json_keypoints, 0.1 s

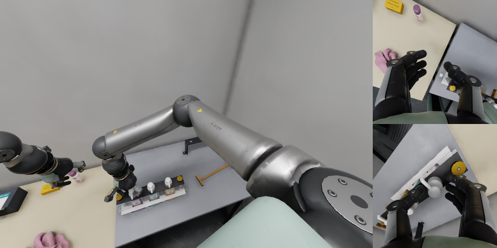R 494 28 1003, -1 0 -100, 76 65 -1, 44, tips 0 -31 145, 23 32 147, 0 30 147, -23 29 146. L 629 208 1118, 37 -2 -93, 11 -99 7, 35, tips 0 28 144, 23 -25 147, 0 -25 146, -23 -25 146. Base. Camera 129 -42 1661, 64 -39 -66, -52 -86 0
{"right": {"points": [495.6, 28.2, 1123.2, 469.6, 7.5, 1003.6, 518.0, 49.3, 1002.9], "thumb": [0.0, -31.5, 145.0], "index": [23.0, 31.6, 147.2], "middle": [0.0, 30.1, 146.7], "ring": [-23.0, 29.4, 146.2]}, "left": {"points": [584.6, 211.2, 1229.7, 631.6, 181.1, 1120.0, 625.5, 235.7, 1116.2], "thumb": [0.0, 27.6, 144.5], "index": [23.0, -25.3, 146.6], "middle": [0.0, -25.2, 146.2], "ring": [-23.0, -25.1, 146.5]}, "base": [0.0, 0.0, 0.000]}

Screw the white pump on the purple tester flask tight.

{"right": {"points": [478.4, 18.0, 1167.6, 459.1, -2.2, 1046.6, 504.3, 43.1, 1048.7], "thumb": [0.0, -32.3, 144.9], "index": [23.0, 31.4, 146.6], "middle": [0.0, 29.9, 146.6], "ring": [-23.0, 30.0, 146.2]}, "left": {"points": [584.6, 211.8, 1229.7, 631.6, 181.6, 1119.9, 625.4, 236.3, 1116.2], "thumb": [0.0, 27.3, 144.4], "index": [23.0, -25.4, 146.5], "middle": [0.0, -25.2, 146.3], "ring": [-23.0, -25.2, 146.4]}, "base": [0.1, 0.1, 0.000]}
